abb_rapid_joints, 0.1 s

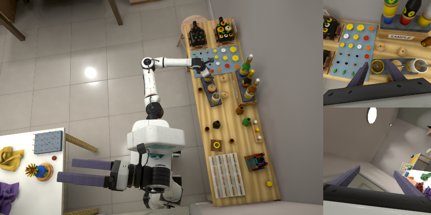R joints 156 -3 -15 31 10 69 -121, -106 -147 1023, -97 8 24, -20 36 -91, 128. L joints 96 102 -96 106 -103 67 28, 408 591 134, 40 16 -90, 37 -93 0, 66. Torso joints 311. Base. Camera 224 -209 1694, -10 33 -94, 99 0 -10
T_ROB_R: MoveAbsJ [155.9,-3.2,-14.7,31.4,9.9,68.9,-120.5], vmax, fine, tool0;
T_ROB_R: g_MoveTo 128.0;
T_ROB_L: MoveAbsJ [95.7,102.1,-96.2,105.6,-102.9,66.8,27.9], vmax, fine, tool0;
T_ROB_L: g_MoveTo 66.4;
Set_torso [311.0];
Set_base [0.0,0.0,0.0];

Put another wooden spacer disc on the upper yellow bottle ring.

T_ROB_R: MoveAbsJ [155.8,-3.2,-14.8,31.3,9.9,69.0,-120.5], vmax, fine, tool0;
T_ROB_L: MoveAbsJ [96.0,93.2,-93.3,96.2,-100.4,73.2,29.4], vmax, fine, tool0;
